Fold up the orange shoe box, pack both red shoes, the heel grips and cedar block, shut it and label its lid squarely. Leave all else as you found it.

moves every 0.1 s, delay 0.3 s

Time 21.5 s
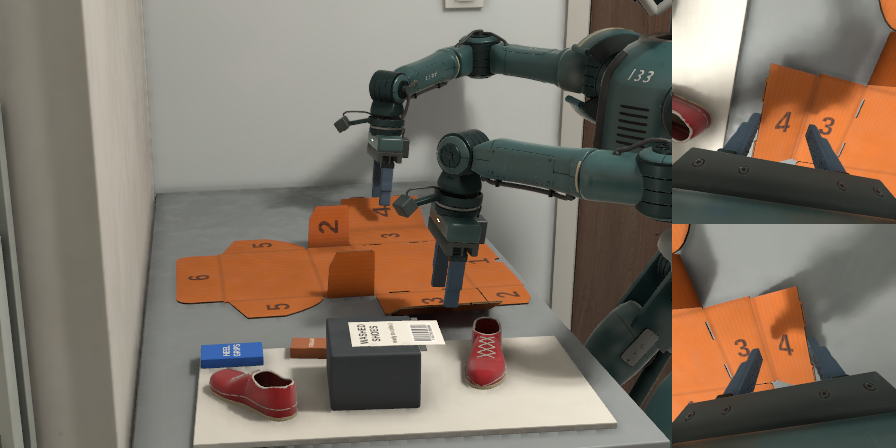C517 R521641735492600494486505599063e575580794 L539642610491599504485495599064e602586559

R497528517 L502527483
R497531519 L503529479
R498526514 L503525484
R499518507 L502518492
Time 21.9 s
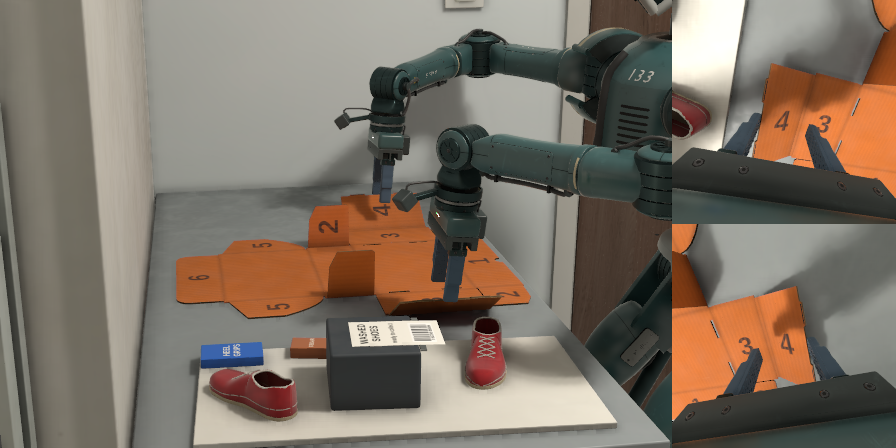C517 R521642735492600494486505599063e575580793 L539643609491599504486495599063e601586560

R500510502 L500510499
hold
R500500500
hold
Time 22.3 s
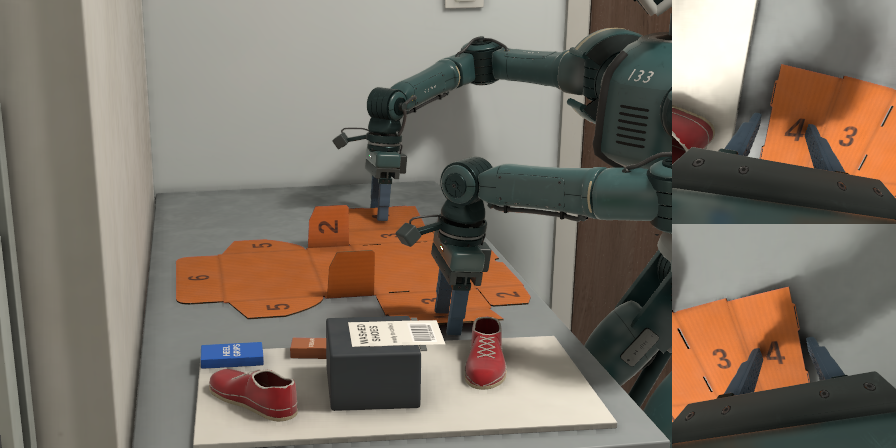C517 R520652740493599492486507599062e577584796 L540653604491599506486493599062e605590557

R500500499 L500500501
R500500496 L499499506
R501498492499500500500 L498497510501500501500
R501488491494500499500 L497487511506501501500
R501477492489500498500 L498477509511501502500
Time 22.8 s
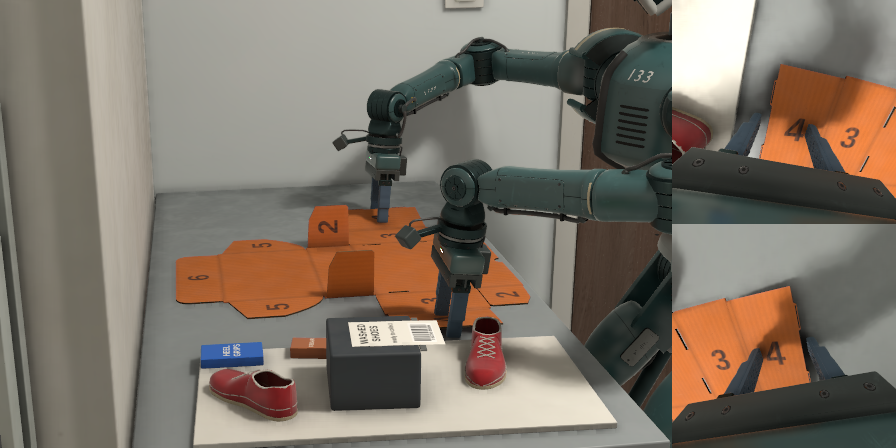C517 R520652740493599492486507599062e577584796 L540653604490599506485493599062e605590557

R502471489486500498500 L499471512514500502500e510493494
R503472485485500498500 L499472515514500502500e507494496
R503475481487500498500 L497475519513501502500e503495498
R503480480490500498500 L497480521511501502500
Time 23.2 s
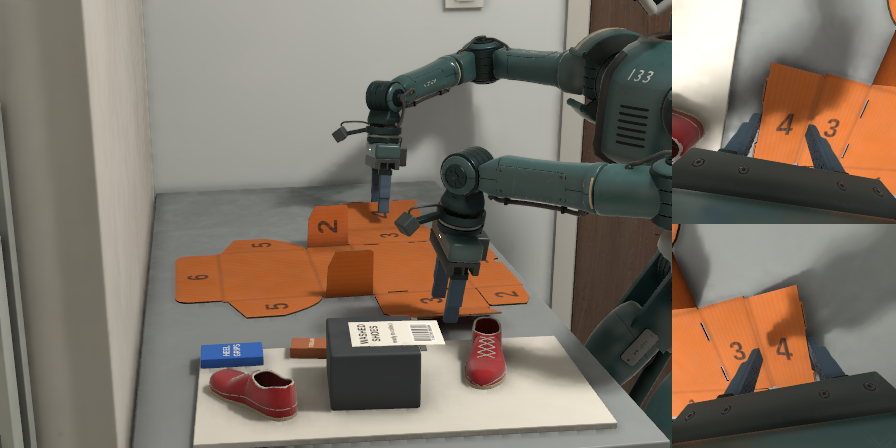C517 R520646736494598482486517598062e578583796 L539646608488598516486483598063e606589557

R503490480494499499500 L497490520507500501500
R503500482 L498501518
R504510483 L498510517
R504512484 L499512517
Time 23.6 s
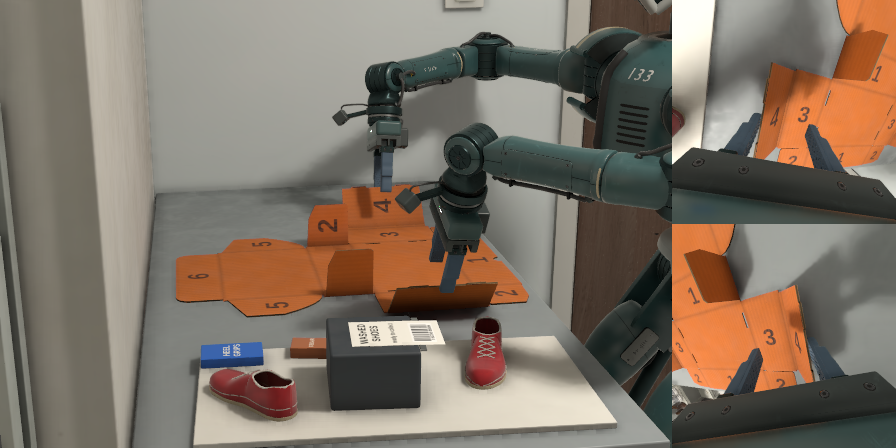C517 R521636729496594467487533594062e580582798 L538637615486594531487467594063e608587556

R504499484501500500500 L499499517499500500500
R504483482503500500500 L498483519497501499500
R504476479504500501500e488486487 L497476521496500499500e487494507
R504478476504500501500e485485483 L497478524495500499500e478487515
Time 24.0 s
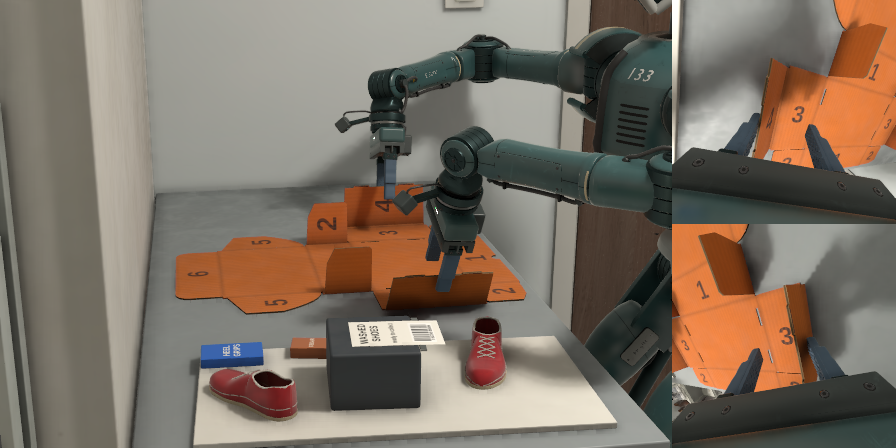C517 R523638722496594467486532594062e576583795 L538639623486594531486467593063e603588558

R505482473506500501500 L497482527493500499500
R505489472508500501500 L496488530492500499500
R505502472509500501500 L496502529492500498500
R505515475509500501500 L496515526491500498500
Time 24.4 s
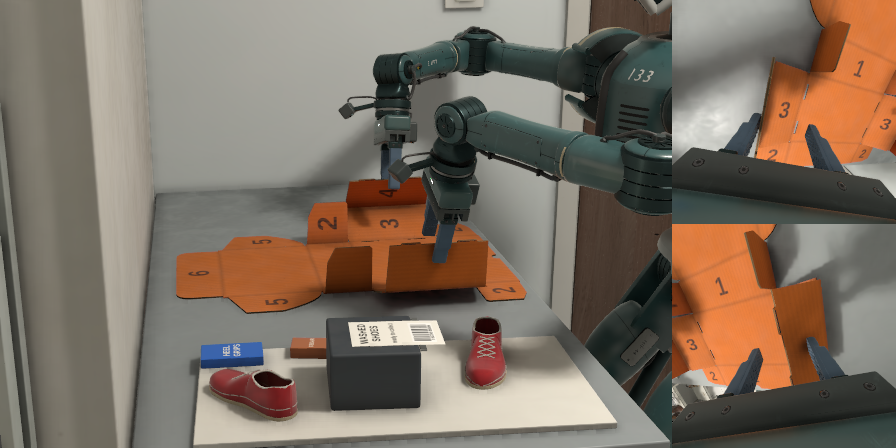C517 R524630714495596472486527595062e572578790 L537630631487596525486473595063e597585562

R503527487507500501500 L498527515493500499500
R501534499504500501500 L500533502495500500500
R499536507502500501500 L501534493
R499534510 L502533490
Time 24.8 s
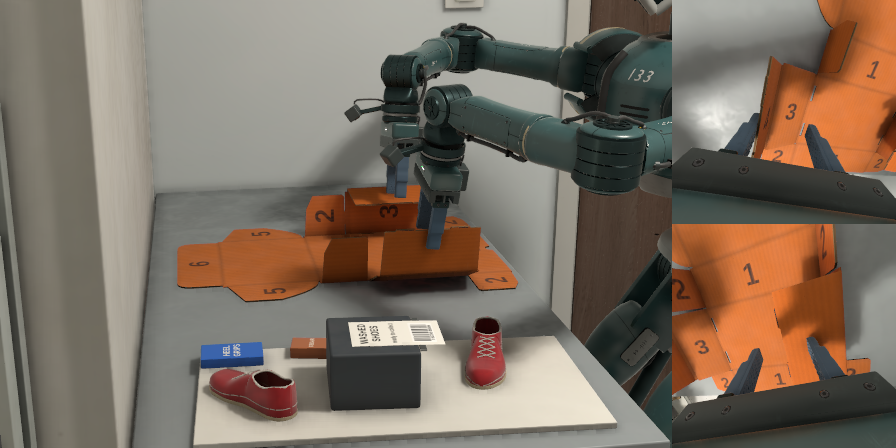C517 R526633703494599487486512598062e562576777 L535634642489599511486487598062e584582575

R498527510 L501527490
R499521508 L501519492
R500521507 L500511496
hold
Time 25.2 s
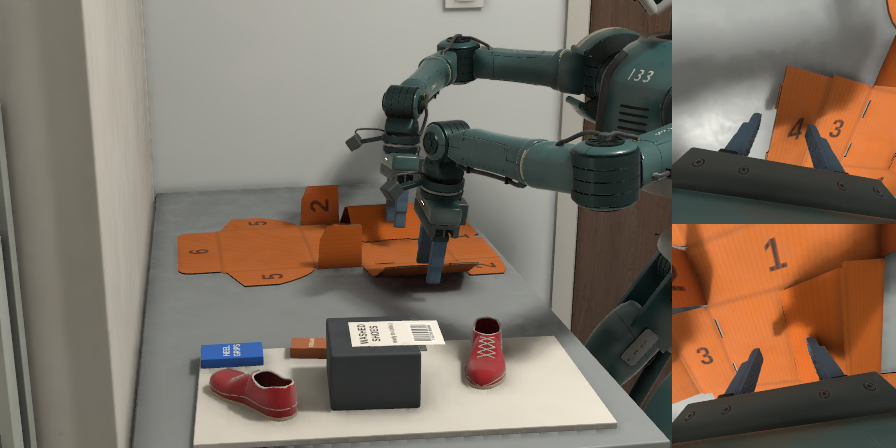C517 R526644705492599489485510598061e563581778 L536648638489599509486489598062e586588573

hold
hold
hold
L498500501
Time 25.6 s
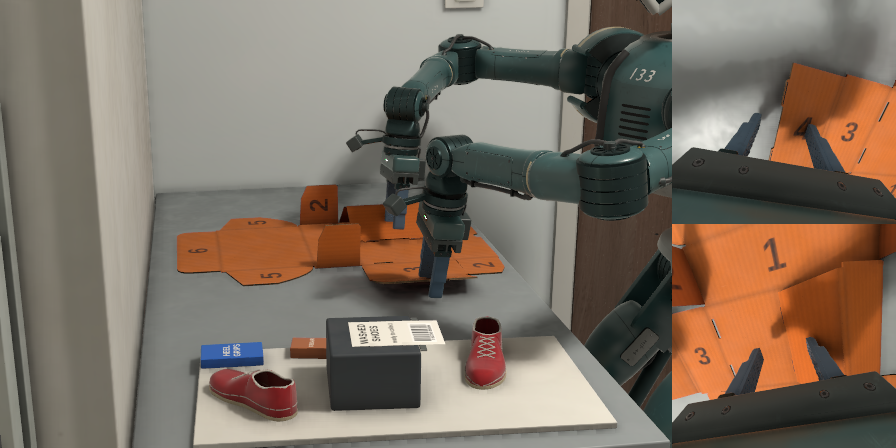C517 R525645706491599490485508599061e563581778 L537650637489599509486489598062e587590573

L496501501
hold
hold
hold
L495503511495500498528
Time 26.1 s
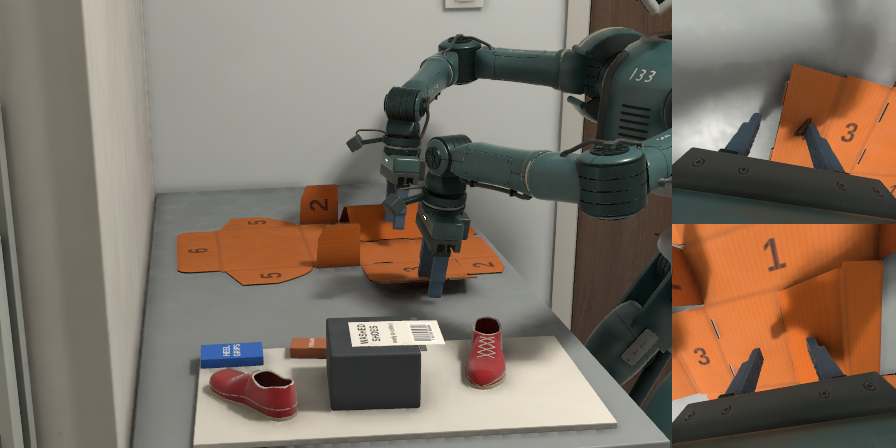C517 R525645706490599491485508599061e563581778 L536650637489599509486489598062e586590573

R501517503 L493505520490500497500
R500509502 L493509520487500497500
R500499500e501496501 L496511511488500498500
R499486500 L499508499493500499500
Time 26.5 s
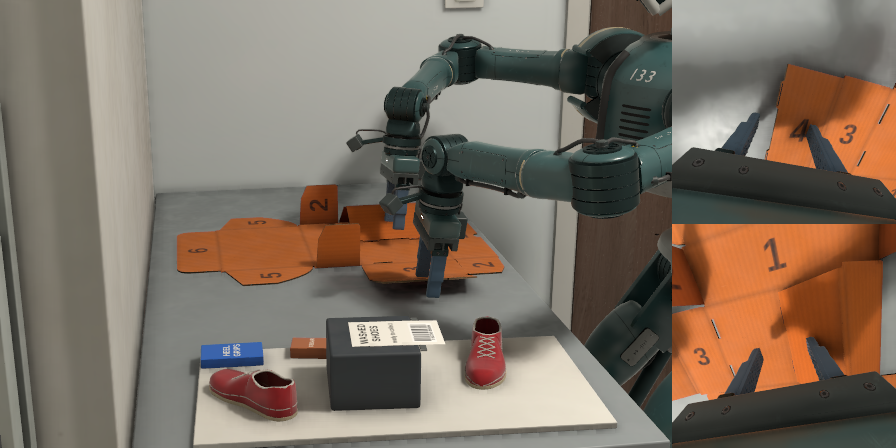C517 R525645706490599491485508599061e563581778 L535651641491600503486496599076e582589579

R498475502 L503507487
R498471503499500500500 L504507474
R499477502501500500503 L505507466
R499486501503500500500 L506507461
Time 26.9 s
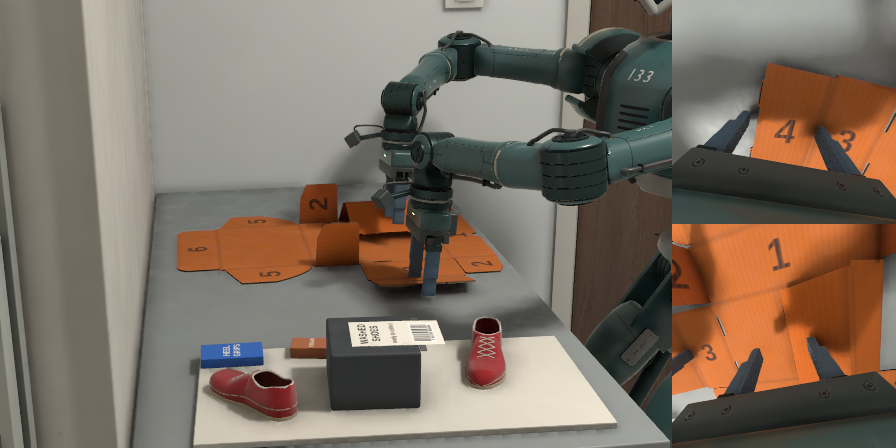C517 R525641707493599490486509599062e563579778 L534653644492599493486506599091e578589585

R498494501504500500509 L507507459
R499504500505500501500 L507507459
R499514498505500501510 L507507460
R500524496505500500500 L506507463
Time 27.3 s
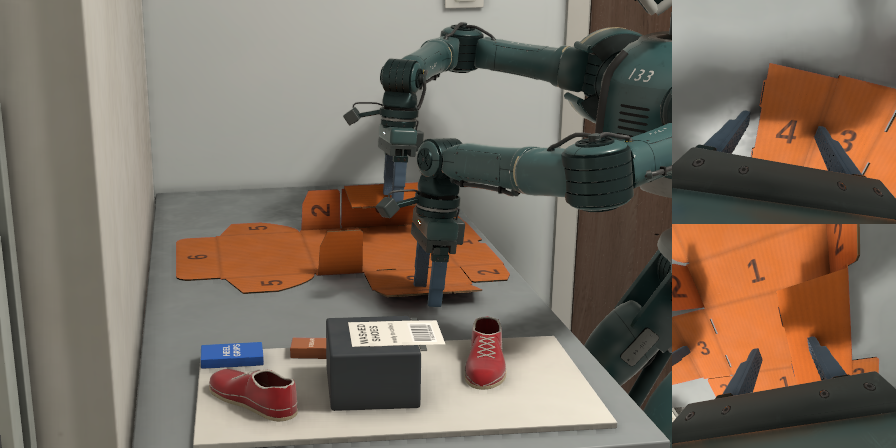C517 R525632707492599492486507599069e563575779 L535653631492599494486505599091e583588576

R500531494505500500516 L505507467e515495486
R501533491504500501500 L505507473e512497490
R501532489504500501509 L504507478
R501529492504500501500 L503507487
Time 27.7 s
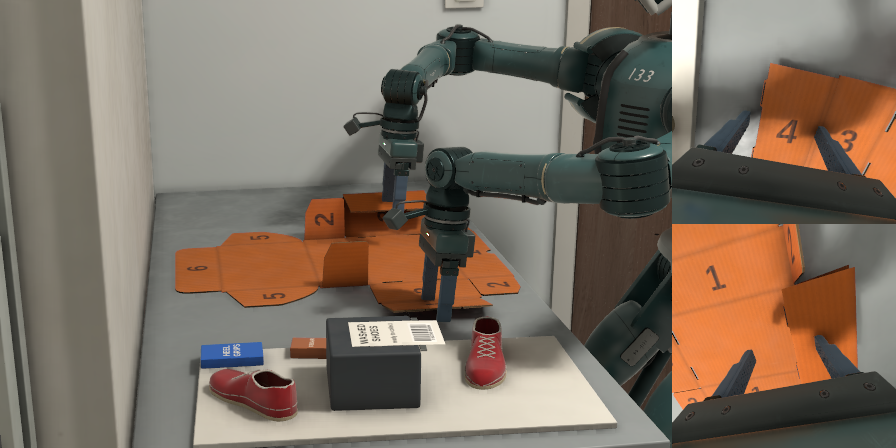C517 R525639707492600499486500599087e561575775 L537653617492599494486505599091e592588567

R501526495504500500500 L502507493
R500516498
R500509499500500500500
hold
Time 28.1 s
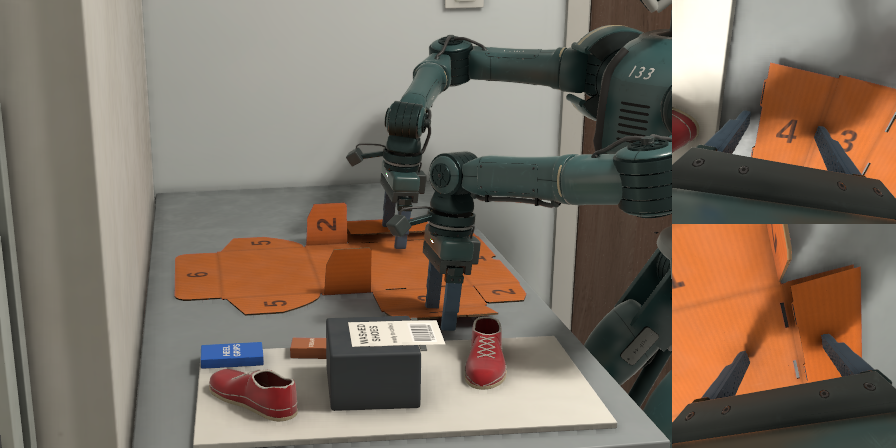C517 R525651704490599507486492599101e557579769 L538653610492599494486505599090e596586563

hold
L499504506506500500500
L497499511513500501500
L496487513516501502500
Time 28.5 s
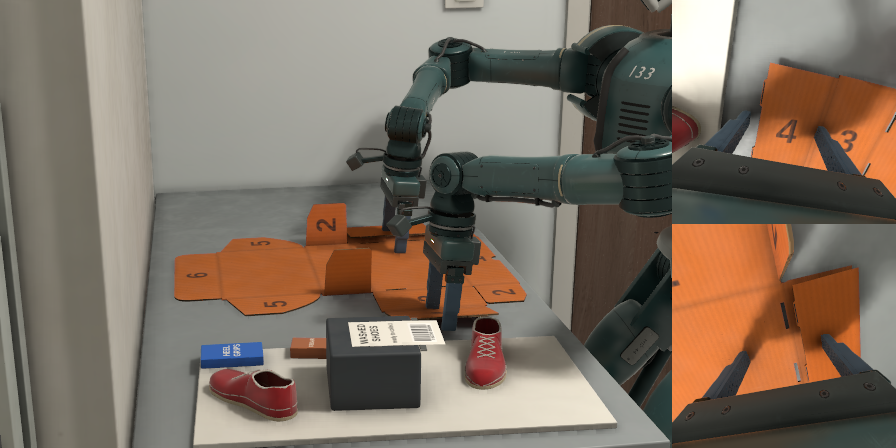C517 R525652703490599506486493599100e557580768 L538653609492599493486505599090e597586563

L497474510514500502500
L498470511514500502500
L497471513514500502500
L497474517512500502500
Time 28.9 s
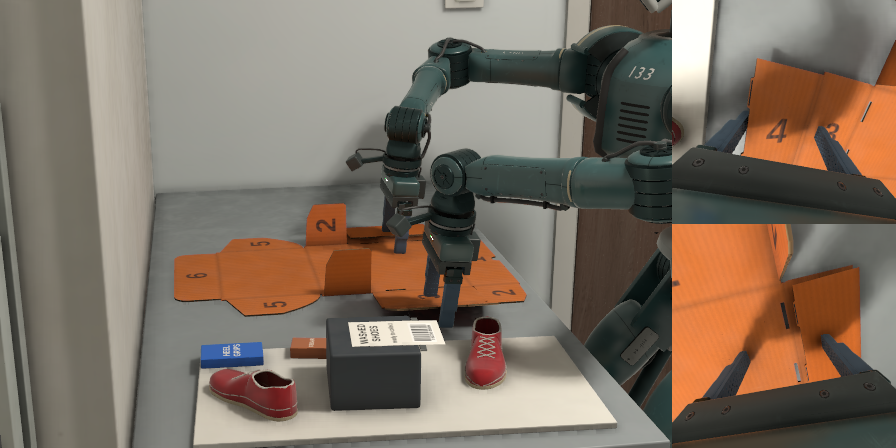C517 R525652703490599505486493599100e557581768 L537647614490599513486485598090e601587560

L496479519509500502500
L496490519506500501500
L496501517
L497510516
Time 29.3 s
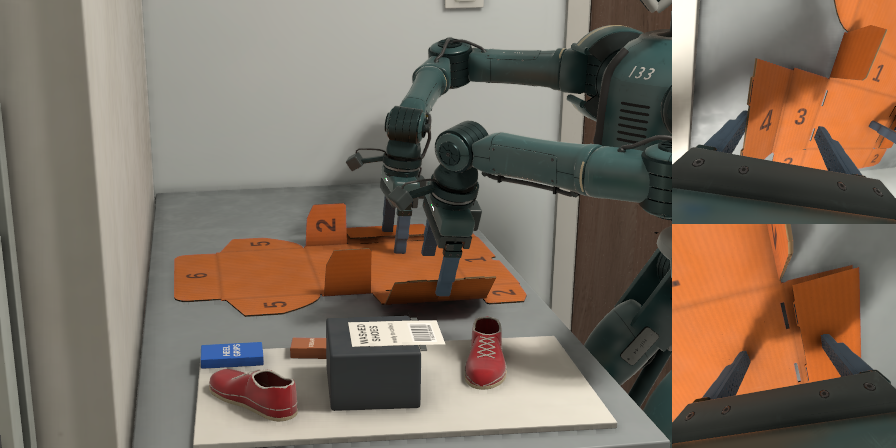C517 R525652703490599505486493599100e557581768 L536636621487594530486468594091e603585559

L497511515
L497499515498500499500
L497486516496500499500
L496479520496500500500e482484513
